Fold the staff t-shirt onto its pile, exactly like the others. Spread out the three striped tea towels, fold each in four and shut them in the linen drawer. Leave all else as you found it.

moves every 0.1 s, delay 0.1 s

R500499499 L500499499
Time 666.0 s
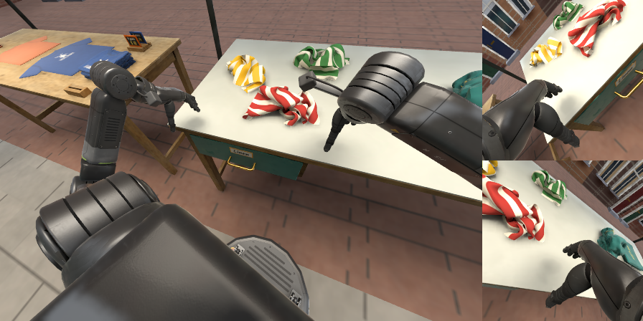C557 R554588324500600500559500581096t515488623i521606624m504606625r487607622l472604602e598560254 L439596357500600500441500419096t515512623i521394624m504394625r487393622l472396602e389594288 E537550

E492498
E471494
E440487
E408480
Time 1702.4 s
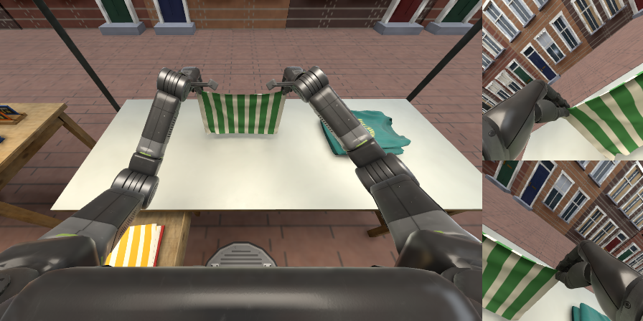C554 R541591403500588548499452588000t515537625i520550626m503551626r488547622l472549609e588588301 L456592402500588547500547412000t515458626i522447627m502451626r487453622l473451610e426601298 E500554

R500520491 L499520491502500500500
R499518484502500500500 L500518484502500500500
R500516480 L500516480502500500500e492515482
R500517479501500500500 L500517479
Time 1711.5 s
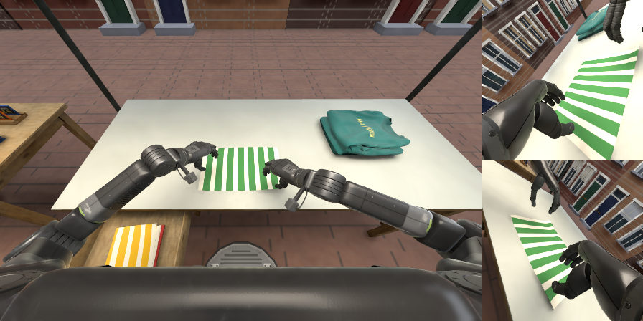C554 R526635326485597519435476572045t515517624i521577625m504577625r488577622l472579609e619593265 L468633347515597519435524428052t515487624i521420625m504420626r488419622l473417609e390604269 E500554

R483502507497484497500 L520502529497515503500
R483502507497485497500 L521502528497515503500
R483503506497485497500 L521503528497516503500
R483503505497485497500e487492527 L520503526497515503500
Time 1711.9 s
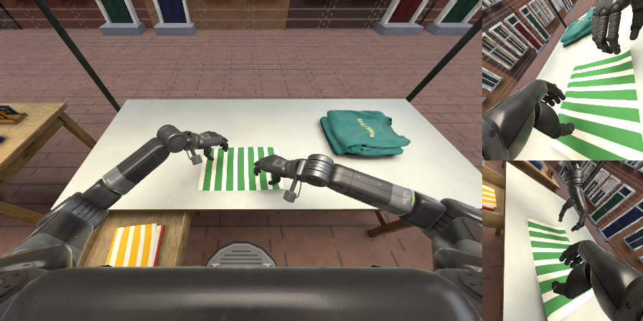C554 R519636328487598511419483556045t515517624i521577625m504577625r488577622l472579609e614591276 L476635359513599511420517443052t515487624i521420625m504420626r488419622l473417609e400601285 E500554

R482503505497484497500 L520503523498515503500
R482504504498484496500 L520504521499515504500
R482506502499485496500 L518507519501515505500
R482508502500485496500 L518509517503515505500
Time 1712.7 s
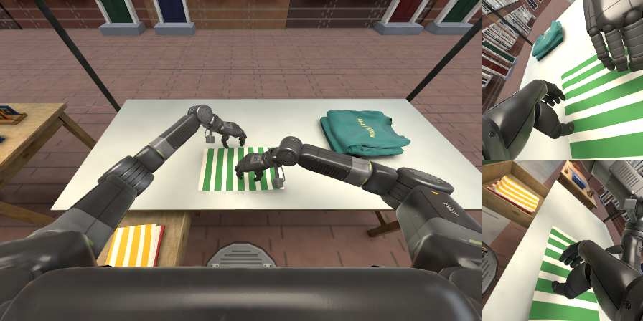C554 R505643331495600504402495518045t515517624i521577625m504577625r488577622l472579609e600590292 L491642375505600507402506481052t515487624i521420625m504420626r488419622l473417609e425594303 E500554

R484514500501488497500 L515515509504512504500
R489509500501492498500 L510510506503508503500
R494504499501496498500 L504505502502504502500
L501501500
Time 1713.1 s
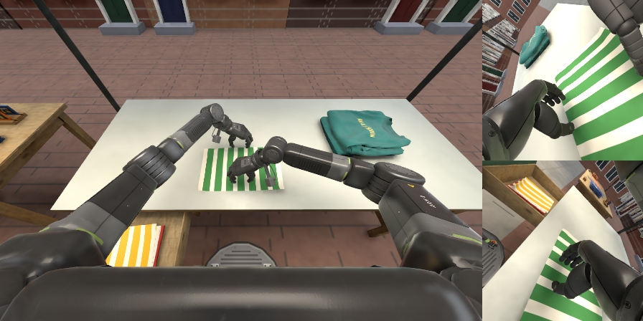C554 R498649331500600505400500500045t515517624i521577625m504577625r488577622l472579609e591592297 L498649379500599512400500499052t515487624i521420625m504420626r488419622l473417609e441589308 E500554

R499499499500500500500
hold
hold
hold
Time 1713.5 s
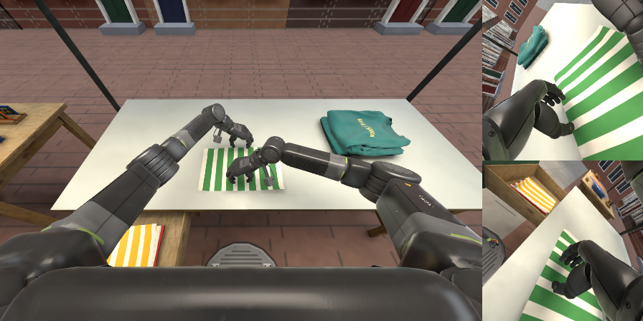C554 R498649331500600505400500500045t515517624i521577625m504577625r488577622l472579609e591592297 L498649380500599512400500499052t515487624i521420625m504420626r488419622l473417609e441589308 E500554

hold
R500499498 L500498498
L499498497
hold
hold
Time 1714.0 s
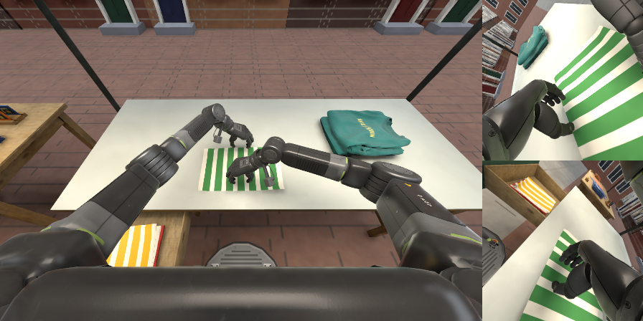C554 R498649331500600505400500500045t515517624i521577625m504577625r488577622l472579609e591592297 L498649379500599512400500499052t515487624i521420625m504420626r488419622l473417609e440589308 E500554

hold
R500501499 L500501498
R500504498 L500503496
R500507498 L500506494
R499508499 L500508494
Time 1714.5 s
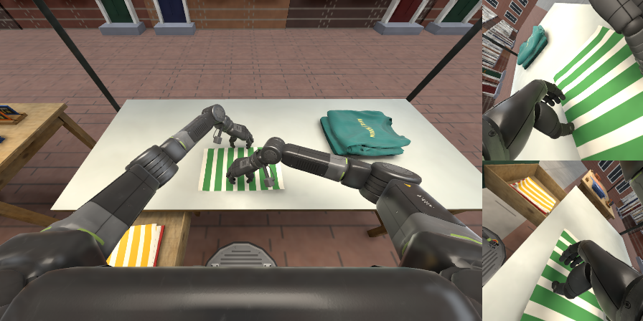C554 R498650331500600505400500500045t515517624i521577625m504577625r488577622l472579609e591592297 L498650379500599512400500499052t515487624i521420625m504420626r488419622l473417609e440590308 E500554

R499509499 L500509495
R500509499 L500509496
R500510499 L500510496
R500510499 L500510497
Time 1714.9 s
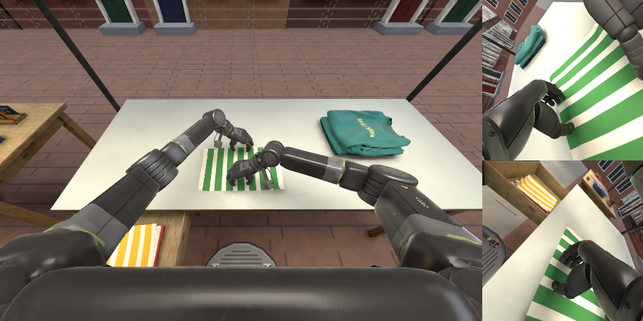C554 R498654331500600505400500500045t515517624i521577625m504577625r488577622l472579609e590594296 L498654377500599512400500499052t515487624i521420625m504420626r488419622l473417609e440592306 E500554

R500508499 L499507498
R499505499 L499504499
R499502499 L500502499
hold
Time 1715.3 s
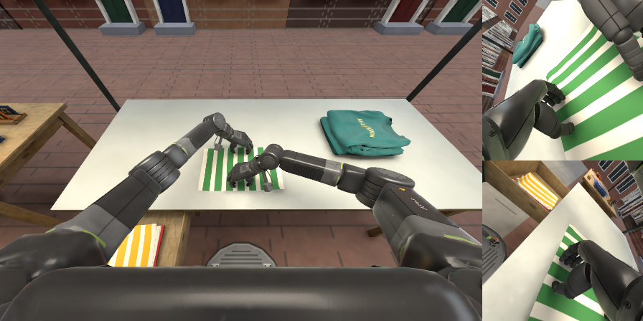C554 R498658331500600505400500500045t515517624i521576625m504577625r488577622l472579609e589595295 L498658377500599512400500499052t515487624i521420625m504420626r488419622l473417609e441593306 E500554

hold
Rt500503501i500498501m500497500r500496499l500497500 Lt500496500i500503500m500503500r500503500l500503500
Rt500505500i500496500m500495500r500494499l500495500 Lt500494500i500505500m500505500r500505500l500505500
Rt500505500i500495500m500495500l500495500 Lm500505500r500505500l500505500
Rt500505500i500494500m500495500r500496500l500495500 Lt500495500i500505500m500505500r500505500l500505500
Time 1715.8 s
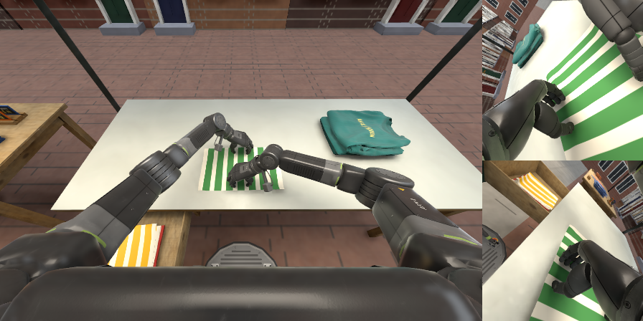C554 R498658331500600505400500500039t515520624i521574626m504573625r488572621l472576609e589595296 L498658377500599512400500499046t515484625i521422625m504424626r488423622l473421609e441593306 E500554

Rt500504500i500495500m500495500r500496500l500495500 Lt500496500i500505500m500505500r500505500l500505500
Rt500504500i500494500m500495500r500496500l500495500 Lt500496500i500505500m500506500r500505500l500505500
Rt500504500i500494500m500495500r500496500l500495500 Lt500495500i500505500m500506500r500505500l500505500
Rt500504500i500494500m500495500r500496500l500495500 Lt500495500i500505500m500506500r500505500l500505500
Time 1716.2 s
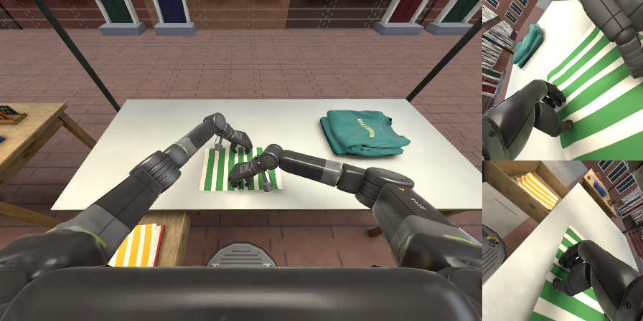C554 R498658331500600505400500500029t515524624i521568626m504567625r488568621l472570609e589595296 L498658377500599512400500499037t515481625i521426625m504430626r488429622l473427609e441593306 E500554

Rt500505500i500494500m500495500r500496500l500495500 Lt500495500i500505500m500506500r500505500l500505500
Rt500505500i500494500m500495500r500496500l500495500 Lt500494500i500506500m500506500r500505500l500505500
Rt500505500i500494500m500495500r500496500l500495500 Lt501493500i500506500m500506500r500505500l500505500
Rt500505500i500493500m500495500r500496500l500495500 Lt501493500i500506500m500506500r500505500l500505500
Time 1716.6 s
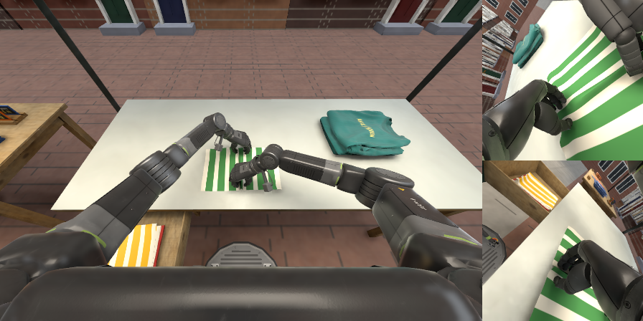C554 R498658331500600505400500500017t515529625i521561626m504561626r488563621l472563609e589595296 L498658377500599512400500499027t515476625i521430626m504438626r488435622l473433609e441593306 E500554

Rt500505500i500493500m500495500r500496500l500495500 Lt500493499i500507499m500506499r500505500l500505500
Rt500505500i500493500m500495500r500496500l501495500 Lt500493499i500508499m500506499r500505500l500505500
Rt500506500i500492499m500494500r500496500l501495500 Lt500493500m500505500r500505500l500505500
Rt500506500i500492498m500494500r500496500l500495500 Li500505500m500504500r500505500l500505500
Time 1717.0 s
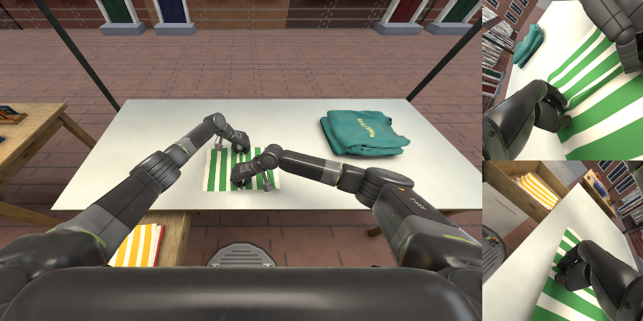C554 R498658331500600505400500500006t515534625i521554627m504555626r488558621l472557609e589595296 L498658377500599512400500499014t515470625i521436625m504445625r488442622l473440609e441593306 E500554

Rt500507500m500494500r500496500l500495500 Lt500494500i500505500m500505500r500505500l500505500
Rt500505499i500496499m500498499r500494500l500494500 Lt500492499i500506500m500505500r500505500l500505500
Rt502517494i499489496m500494497r500492500 Lt500491499i500507499m500505500r500505500l500505500
Rt503529488i498482493m501490495r500494500 Lt500491499i500508499r500505500l500505500
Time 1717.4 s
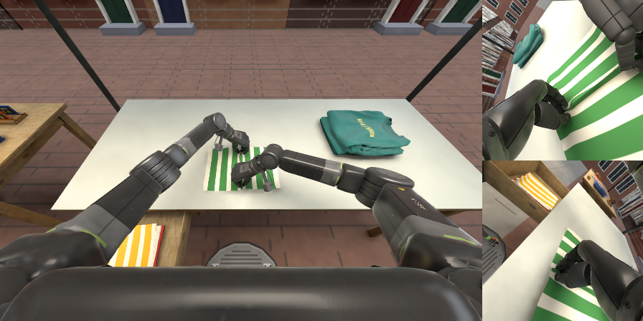C554 R498657331500600505400500500003t515535626i522552626m504552627r488553621l472551609e589595296 L498657377500599512400500499007t515466625i521439626m504450626r488447622l473445609e441593306 E500554

Rt504536483i497479490m501488494 Lt500492499i500508499r500504500l500504500
Lt500492499
Ri499479490 Lt500493499i500502499
Lt500494499i500504499
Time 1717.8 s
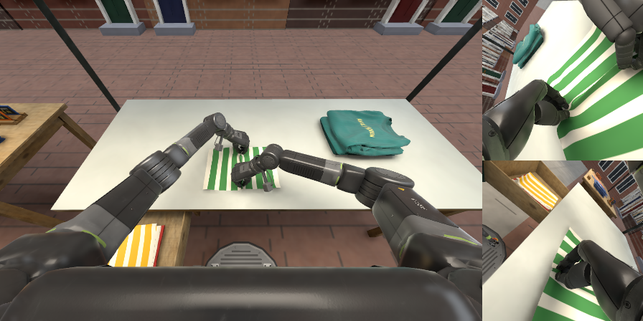C554 R498658331500600505400500500000t515536625i521551626m504551627r487548622l472549609e589595296 L498657377500599512400501499000t515460625i521444626m504453626r487452622l473450609e441593306 E500554

Lt501485494i500510497m500504498
Lt502475488i499516494m501507496
Lt504469483i498519491m501509494
Lt503474485m501508495
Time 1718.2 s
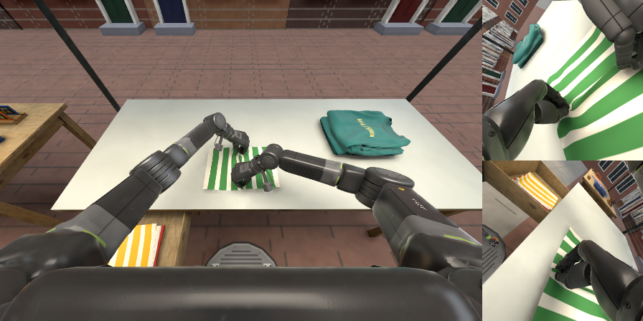C554 R498658331500600505400500500000t515536625i522551626m504551627r487548622l472549609e589595296 L498658377500599512400500499000t516452623i522447626m504454625r488453622l473451609e441593306 E500554

Lt503475486i497517492
Li494514494
Li495515493
Li499519492
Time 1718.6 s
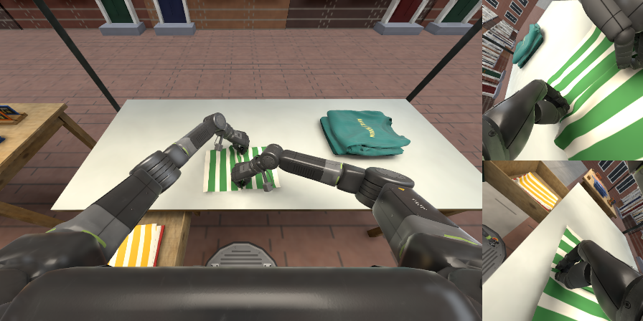C554 R498658331500600505400500500000t515536625i522551626m504551627r487548622l472549609e589595296 L498658377500599512400500499000t515451622i520446626m505454625r488453622l473451609e441593306 E500554

Li500520491
hold
Li494515493
Lt503477487
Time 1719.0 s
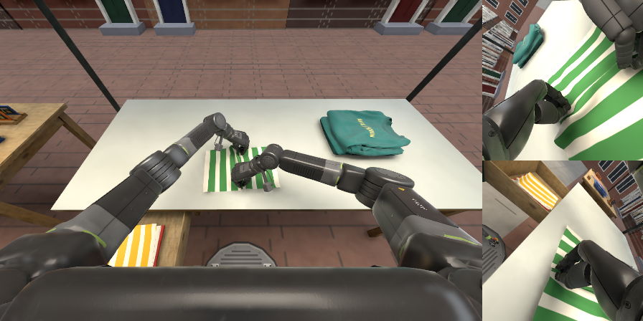C554 R498658331500600505400500500000t515536625i522551626m504551627r487548622l472549609e589595296 L498658377500599512400500499000t516450622i524448626m506454625r488453622l473451609e442593306 E500554

Li495515493
R500497499 L499497499
R500492499 L499493499t503477487
R500486499 L499486499
R500481499 L499481499i496517492
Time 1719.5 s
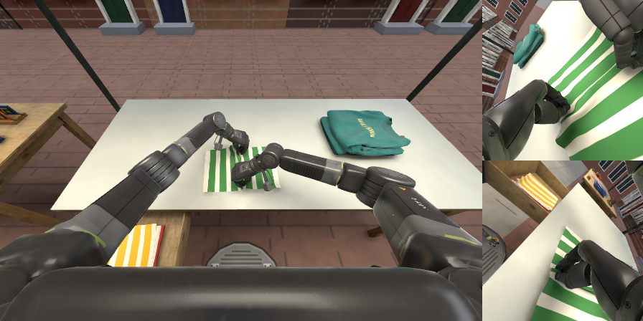C554 R498655331500600505400500500000t515536625i522551626m504551627r487547622l472549609e590594296 L498655376500599512400500499000t516450622i524447626m506454625r488453622l473451609e440593306 E500554

R499480499 L499479499
R499480499 L500480499
R500480499 L500480499t501490495i499512496m499500499r500496500l500496500
R500480499 L500481499t500495497i500509497m498499500
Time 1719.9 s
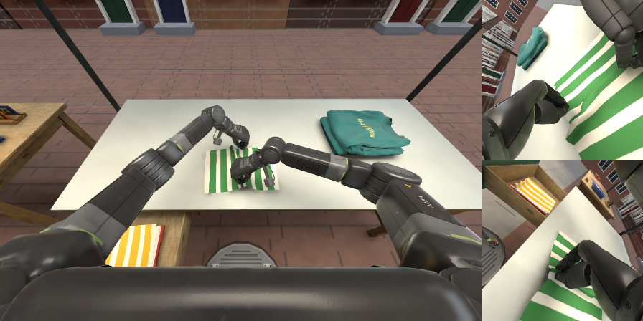C554 R498647331500600505400500500000t515536625i522551626m504551627r487547622l472549609e591591297 L498647377500599512400500499000t515450622i521444627m505454624r488452622l473450609e436592307 E500554

R499483499e502490505 L500483499t500501499i501506498m498497500r500497500
R499488499 L499487499t499505500i500503499m499497501
R500493499 L499492499
hold
